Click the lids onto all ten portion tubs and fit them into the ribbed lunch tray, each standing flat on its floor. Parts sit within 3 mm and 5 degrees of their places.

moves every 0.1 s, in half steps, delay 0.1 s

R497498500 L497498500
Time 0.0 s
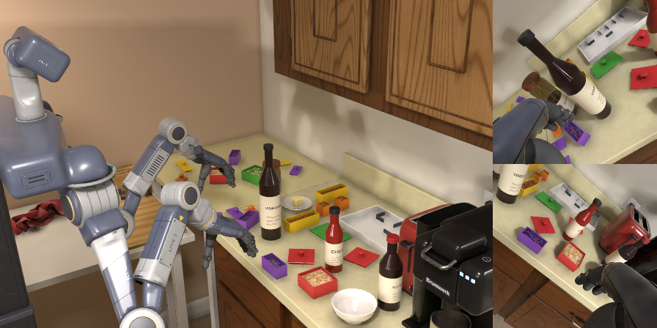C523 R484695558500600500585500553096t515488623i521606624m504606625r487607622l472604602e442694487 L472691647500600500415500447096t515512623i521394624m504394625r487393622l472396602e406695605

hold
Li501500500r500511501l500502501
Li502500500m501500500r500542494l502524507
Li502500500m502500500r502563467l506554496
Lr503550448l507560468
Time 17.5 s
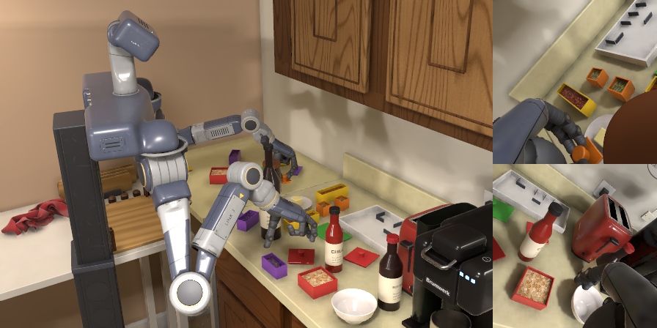C523 R523695575500600500596500528096t515488623i523606624m506606625r490540566l478539560e465694518 L531714721499600500402499481013t515467624i524440625m506440625r490459557l479460552e427682726

L597494480501490498500t501489497i499506498m500506498l500499499e597470487
L595498476501492498500r500499499e596470478
L595502473500492500500e594470467
L593510472500488500500e595470457
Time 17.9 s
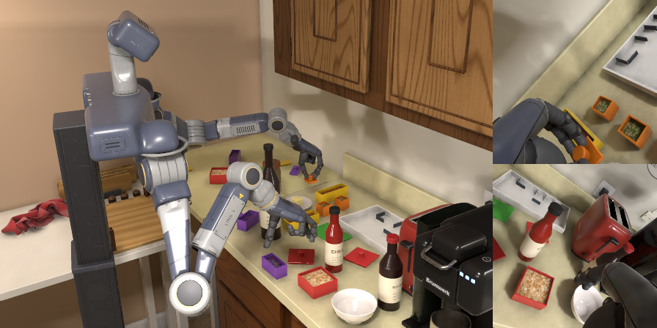C523 R523695575500600500596500528096t515488623i523606624m506606625r490540566l478539560e465694518 L553713716498600499403498475012t515467624i524440625m506440625r490458556l478458551e449674724

L591516472501486498500
L577520476501486498500
L561520484501488498500
L539522492501490498500
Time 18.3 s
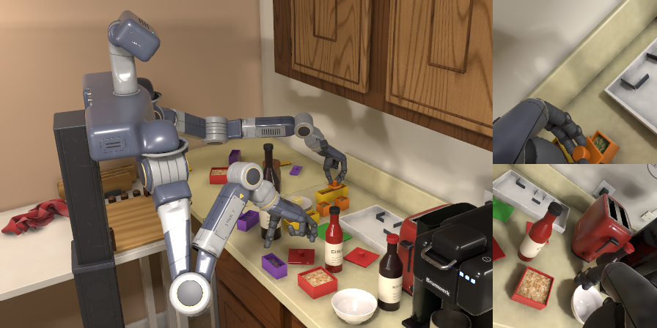C523 R523695575500600500596500528096t515488623i523606624m506606625r490540566l478539560e465694518 L572717710498600498406497466012t515467624i524440625m506440625r490458556l478458551e468668713

L520520498501492498500
L506512502
L500504503
hold
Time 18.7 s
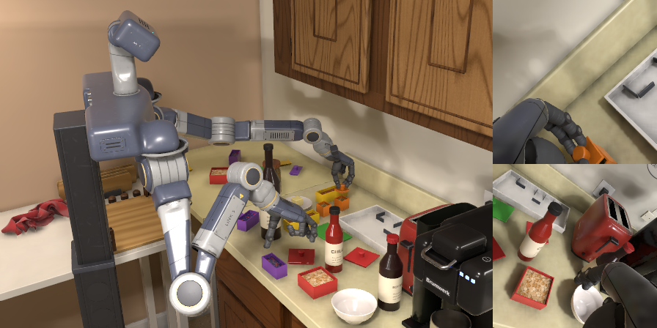C523 R523695575500600500596500528096t515488623i523606624m506606625r490540566l478539560e465694518 L577720709498600499407498462012t515467624i524440625m506440625r490458556l478458551e475666707

hold
hold
hold
L496498502504496498500
L496500505507492498500
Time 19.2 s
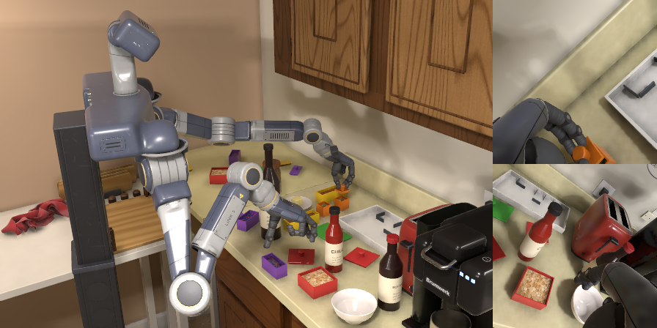C523 R523695575500600500596500528096t515488623i523606624m506606625r490540566l478539560e465694518 L577720709498600499408498462012t515467624i524440625m506440625r490458556l478458551e475666707

L498502506508492499500
L498506503508492499500
L498512503506492499500
L496518502
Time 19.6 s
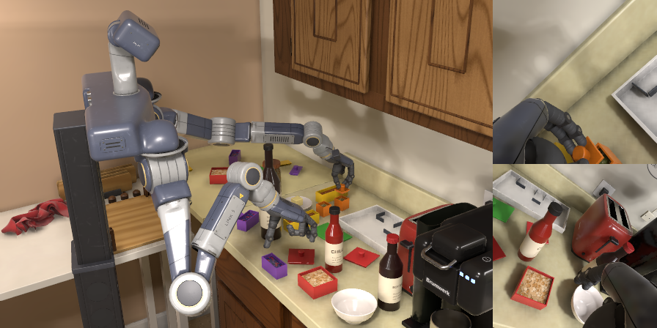C523 R523695575500600500596500528096t515488623i523606624m506606625r490540566l478539560e465694518 L577721710499600505410502456012t515467624i524440625m506440625r490458556l478458551e475667706

L496520502
L497520500
L497514500
L497510500
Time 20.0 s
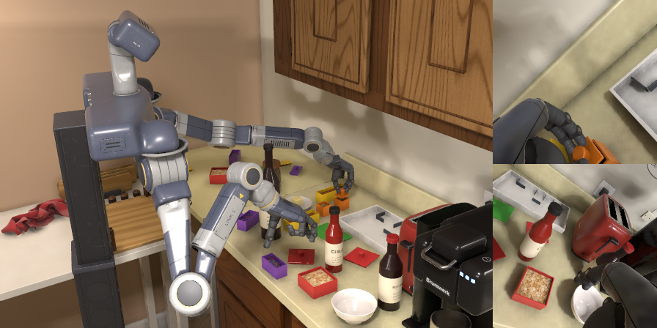C523 R523695575500600500596500528096t515488623i523606624m506606625r490540566l478539560e465694518 L577726711499600505411501455012t515467624i524440625m506440625r490458556l478458551e475668705

L498508499
L498506499
L497508500
L494508501
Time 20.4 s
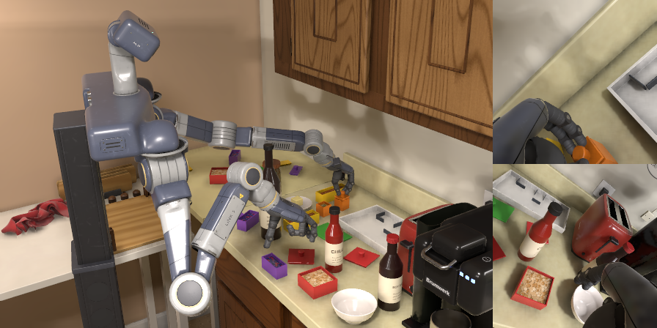C523 R523695575500600500596500528096t515488623i523606624m506606625r490540566l478539560e465694518 L578728710499600505411502455012t515467624i524440625m506440625r490458556l478458551e476669704

L494504501
L497502500
L497502500
hold
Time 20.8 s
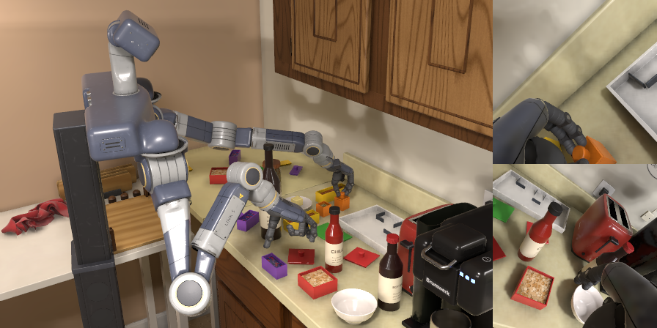C523 R523695575500600500596500528096t515488623i523606624m506606625r490540566l478539560e465694518 L577729710499600505411502455012t515467624i524440625m506440625r490458556l478458551e476669704

Lt500490497r499499500
L497508500
L497516500
L496520499
L494524501
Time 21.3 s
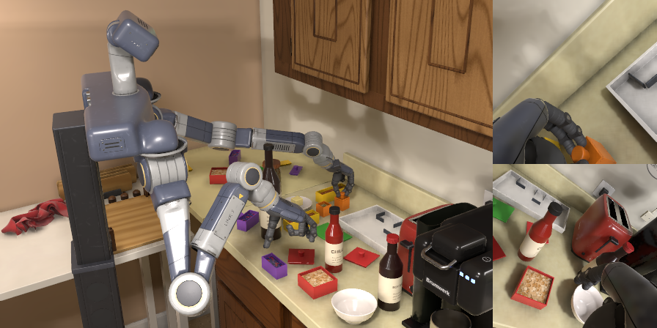C523 R523695575500600500596500528096t515488623i523606624m506606625r490540566l478539560e465694518 L577730710500600506411502455012t515468624i524441625m506441625r490457556l478458551e476669703

L497520500
L496522502
L496522502t502489497
L496520502
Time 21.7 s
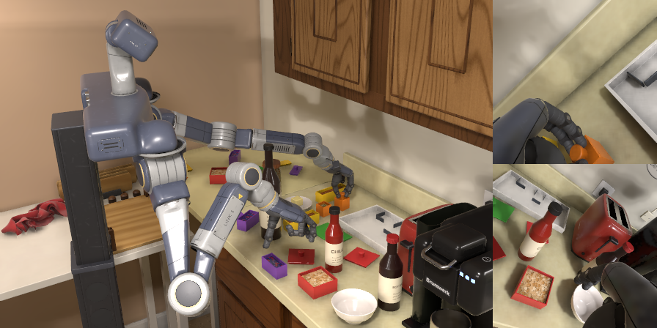C523 R523695575500600500596500528096t515488623i523606624m506606625r490540566l478539560e465694518 L577730710500600505411502455011t514467624i524441625m506441625r490457556l478458551e476670702

L496514502
L496504502
L496494502
L496482502e499490512
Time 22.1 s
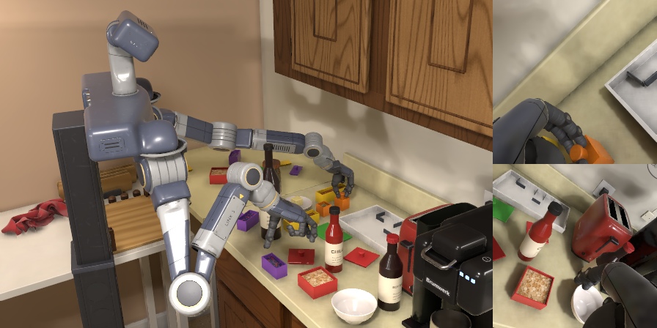C523 R523695575500600500596500528096t515488623i523606624m506606625r490540566l478539560e465694518 L577730710499600505411501455011t515467624i524441625m506441625r490457556l478458551e476670702

L496470499
L496466499
L496466499
L498468499
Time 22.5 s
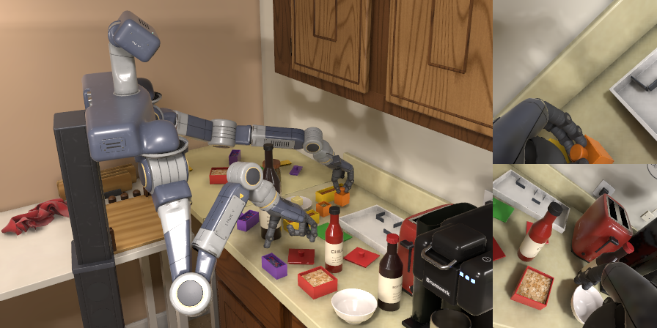C523 R523695575500600500596500528096t515488623i523606624m506606625r490540566l478539560e465694518 L577725711499600505411502455010t515466624i524441625m506441625r490457556l478458551e475668705

L498476499
L497484500
L496490502
L497494500
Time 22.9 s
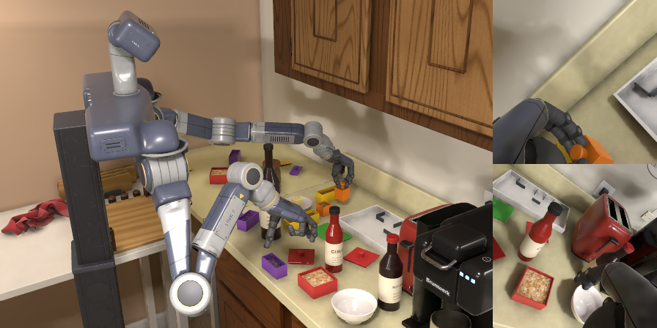C523 R523695575500600500596500528096t515488623i523606624m506606625r490540566l478539560e465694518 L577721711499600505411502455010t515466624i524441625m506441625r490457556l478458551e475666706

hold
Lt500490497
L497504500
L496528502498500499500
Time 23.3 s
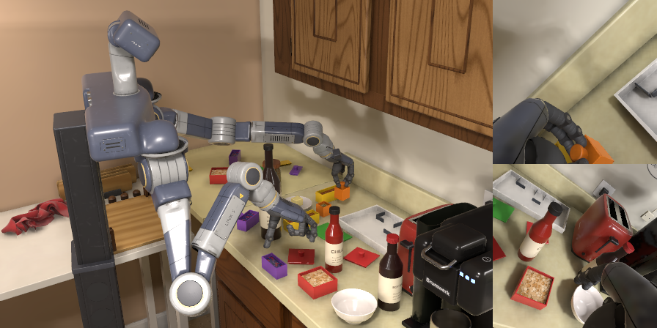C523 R523695575500600500596500528096t515488623i523606624m506606625r490540566l478539560e465694518 L577720711499600505411502455010t515466624i524441625m506441625r490457556l478458551e475666706

L498550503496500499500
L498544503
L497522500
L496512499
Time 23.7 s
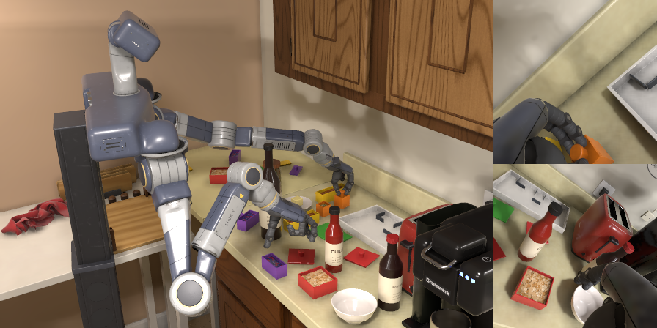C523 R523695575500600500596500528096t515488623i523606624m506606625r490540566l478539560e465694518 L577729711499600503411501455010t515466624i524441625m506441625r490457556l478458551e475669704

L496508499
hold
L497500500
hold
hold
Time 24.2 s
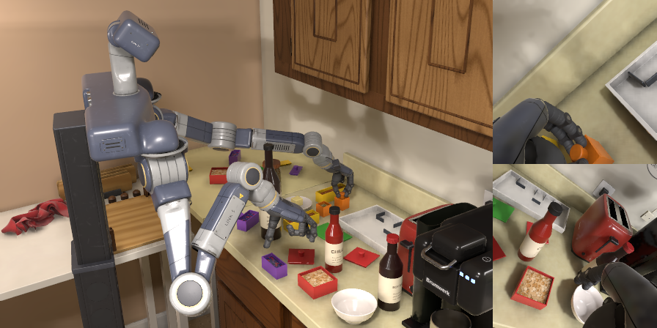C523 R523695575500600500596500528096t515488623i523606624m506606625r490540566l478539560e465694518 L577730711499600503411501455010t515466624i524441625m506441625r490457556l478458551e475670704

Lt500495499i499502499m500502499
Lt501500500i500500501m500501500
Lt500502500i500498500m500499500
Lt500503500i500497500m500497500
Lt500503500i500496500m500496500
hold
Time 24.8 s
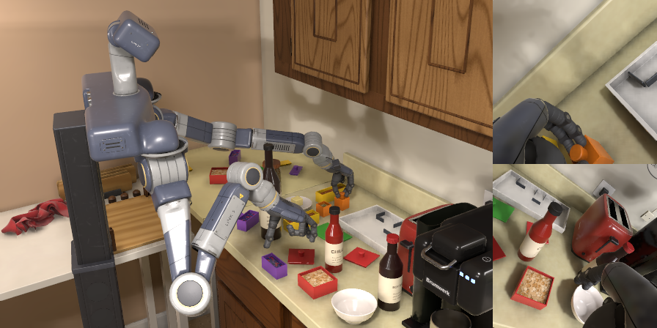C523 R523695575500600500596500528096t515488623i523606624m506606625r490540566l478539560e465694518 L577731711500600503411501455015t515469624i524440625m506439625r490457556l478458551e475670704

Lt500501500i500496500
hold
L497494500
L497484500i501498501
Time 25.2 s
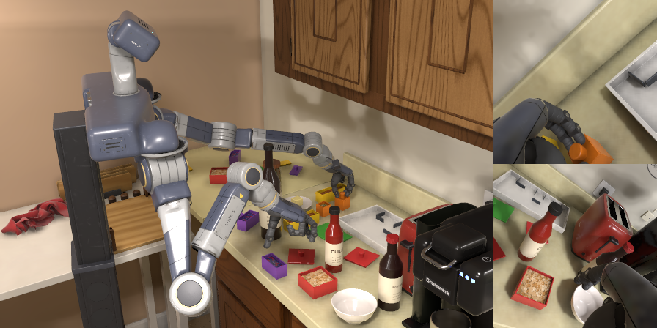C523 R523695575500600500596500528096t515488623i523606624m506606625r490540566l478539560e465694518 L577730711499600503411501455019t515471624i524436625m506436625r490457556l478458551e475670704

L492472504501498498500m500499500
L485462509501496498500i500501500
L464464523500490500500i500501500r500500503l500501504e478492534
L440472542499480502500r500501504l500501503
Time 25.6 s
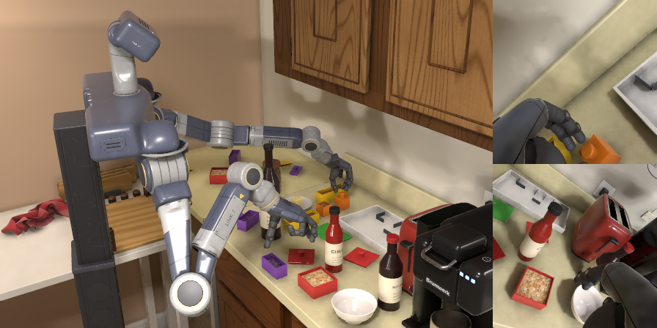C523 R523695575500600500596500528096t515488623i523606624m506606625r490540566l478539560e465694518 L575724712500600504412502453020t515471624i524435625m506436625r490457556l478458551e474669706

L422484554499476502500t500501500i500499500r501503505l501502506
L419490558498474499500m501499500r500502505l500501503
L418494560498472499500r500501505l500500503
L417496557499472502500r500499503l500500502e441516533
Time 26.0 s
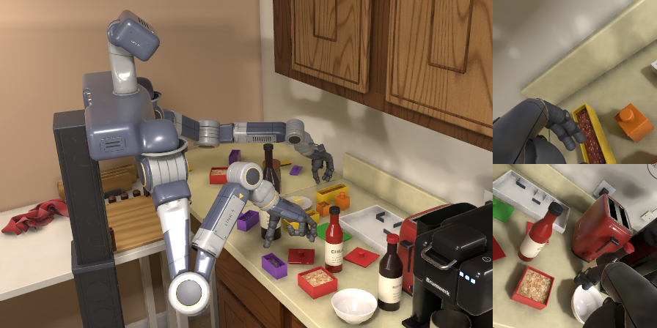C523 R523695575500600500596500528096t515488623i523606624m506606625r490540566l478539560e465694518 L559721724500600503422502437022t515472624i524435625m506435625r490460563l478460557e461672717

L418496555499474502500r500500502e444512530
L420496557500474500500l501500501e443514524
L419498558500472500500r500500501l501500501
L419498558499472502500
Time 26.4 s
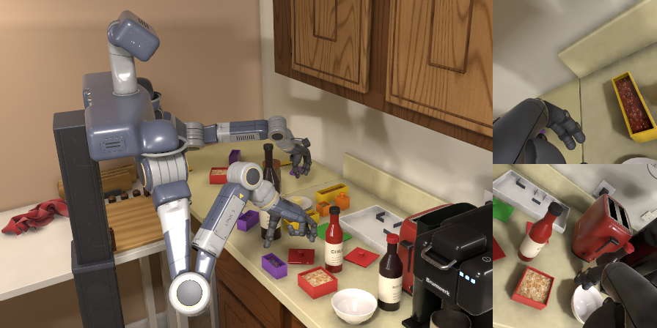C523 R523695575500600500596500528096t515488623i523606624m506606625r490540566l478539560e465694518 L541720737500600503437502422022t515472624i524435625m507435625r490460565l478460559e447676724

L418500555499474502500
L418500555500474500500e447512509
L420500557500472500500e448508508
L420498557500472500500e451508505
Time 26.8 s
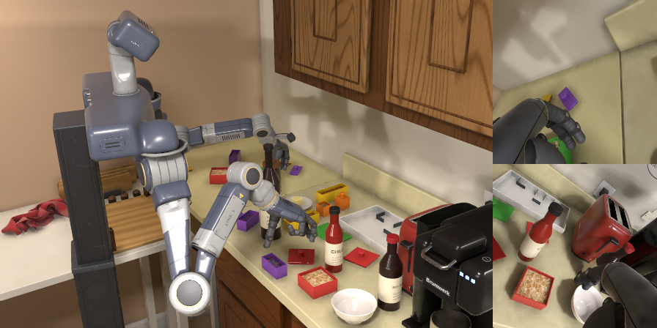C523 R523695575500600500596500528096t515488623i523606624m506606625r490540566l478539560e465694518 L523720750500600502455502411022t515472624i524435625m507435625r490460566l479460559e434680726

L418500555499474502500
L418500555499474502500
L420500557500474500500
L420500557500472500500e458504498
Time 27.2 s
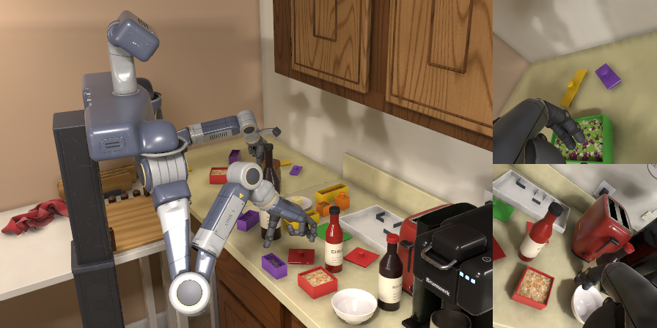C523 R523695575500600500596500528096t515488623i523606624m506606625r490540566l478539560e465694518 L505720762499600501474501403022t515472624i524435625m507435625r490460566l479460559e423683726

L420500557500472500500e460500499
L420498557500474500500e461500498
L418500555500474500500e465502496
L418500555500472500500e468500495
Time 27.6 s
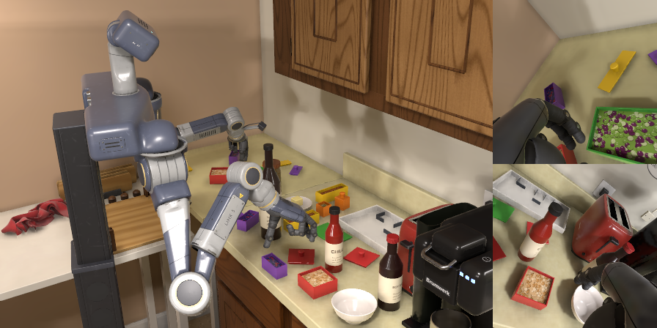C523 R523695575500600500596500528096t515488623i523606624m506606625r490540566l478539560e465694518 L488720775499600501495501400022t515472624i524435625m507435625r490460566l479460559e413683725

L418500555500472500500e472498496
L420500557500474500500e474496497
L421500555502474501500e477496500
L420502554502472501500e480494500
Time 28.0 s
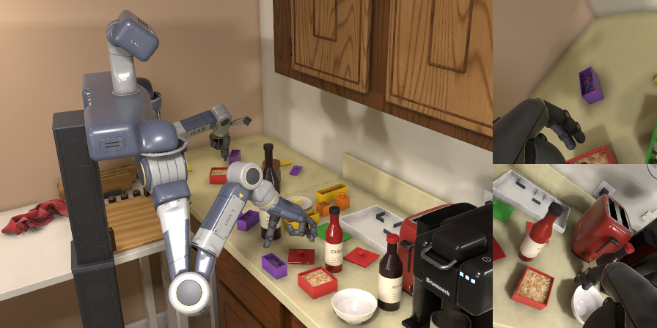C523 R523695575500600500596500528096t515488623i523606624m506606625r490540566l478539560e465694518 L470721788500600500516500401022t515472624i524435625m507435625r490460566l479460559e406683724

L418502555500472500500e483492502
L420502557501474498500e486488505
L420502557501474498500
L420504554500474500500
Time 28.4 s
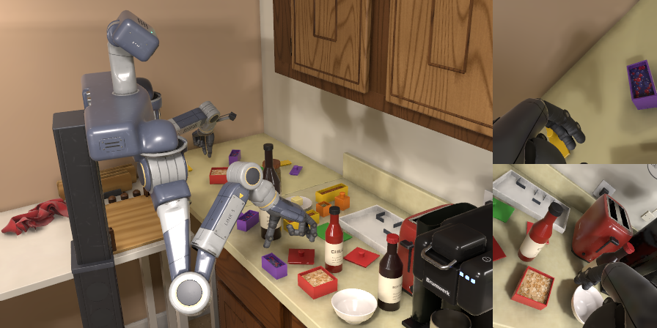C523 R523695575500600500596500528096t515488623i523606624m506606625r490540566l478539560e465694518 L452722801500600500536500407022t515472624i524435625m507435625r490460566l479460559e402681724

L420506554500472500500
L420508554503472500500
L429512549503476500500
L441516540500480500500e506480515
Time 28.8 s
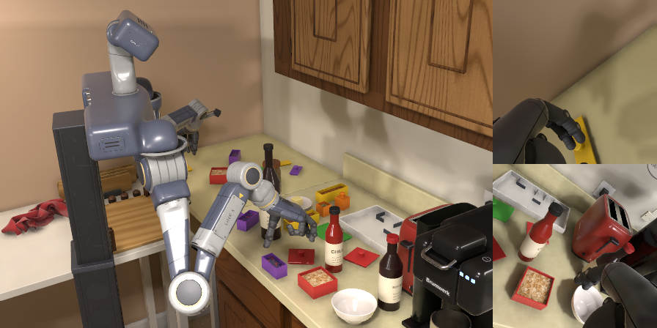C523 R523695575500600500596500528096t515488623i523606624m506606625r490540566l478539560e465694518 L435724813500600500554500416022t515472624i524435625m507435625r490460566l479460559e402678726

L457520529500486500500
L472520516502492501500
L485516506502496501500
hold
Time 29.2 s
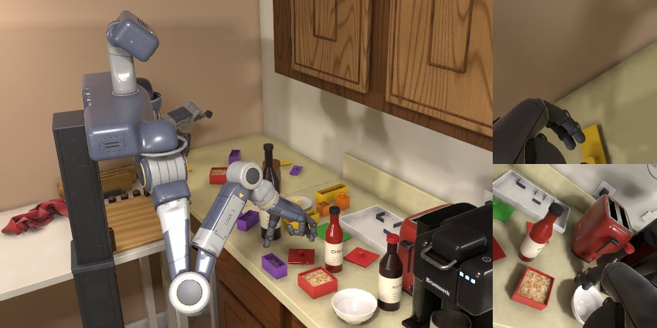C523 R523695575500600500596500528096t515488623i523606624m506606625r490540566l478539560e465694518 L426729819500600500562500422022t515472624i524435625m507435625r490460566l479460559e403676729

hold
hold
hold
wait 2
L501498496
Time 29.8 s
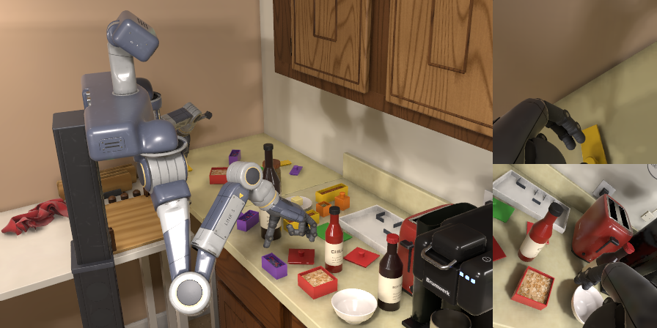C523 R523695575500600500596500528096t515488623i523606624m506606625r490540566l478539560e465694518 L426729819500600500562500422022t515472624i524435625m507435625r490460566l479460559e404676729

hold
hold
hold
L498498493t500503500i500497500m500497500
L496502489500498500500
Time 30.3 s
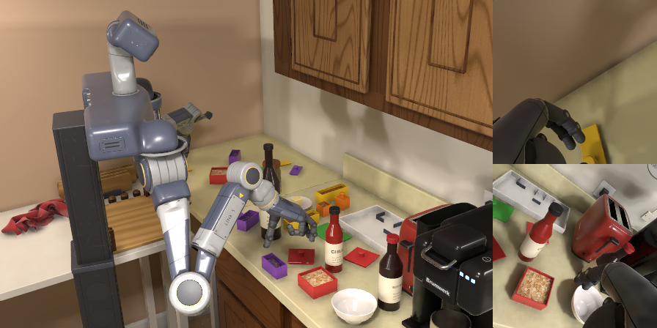C523 R523695575500600500596500528096t515488623i523606624m506606625r490540566l478539560e465694518 L426729819500600500562500422022t515472624i524435625m507434625r490460566l479460559e404676729

L496510489
L498518493
L498524496
L500526497
